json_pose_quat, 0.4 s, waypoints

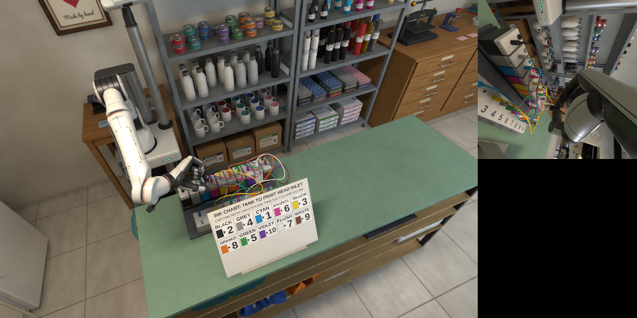R 555 259 1115, 15 78 -61, -98 18 -1, 0, tips 25 53 154, 26 80 157, 9 64 89, -15 61 79, -31 60 72. Base. Camera 1255 184 1960, -66 20 -73, 36 93 -7
{"arm": {"position": [0.555, 0.259, 1.115], "rotation": [0.342, -0.576, 0.688, 0.280], "gripper": 0.000, "thumb": [0.025, 0.053, 0.154], "index": [0.026, 0.080, 0.157], "middle": [0.009, 0.064, 0.089], "ring": [-0.015, 0.061, 0.079], "little": [-0.031, 0.060, 0.072]}, "base": [0.000, 0.000, 0.000]}

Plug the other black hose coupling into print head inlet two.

{"arm": {"position": [0.564, 0.235, 1.027], "rotation": [0.338, -0.578, 0.689, 0.277], "thumb": [0.028, 0.074, 0.143], "index": [0.031, 0.058, 0.143], "little": [-0.030, 0.059, 0.072]}}
